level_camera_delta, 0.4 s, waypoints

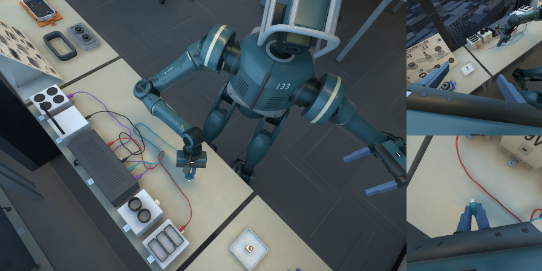R 66 970 330, 1 94 -33, -100 1 0, 14. L 530 634 239, -79 56 -24, -3 35 93, 110. Base. Camera 1038, 11 88 47, 99 -12 0

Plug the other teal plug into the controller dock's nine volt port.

R453506469500552501487 L500500500 B500500500
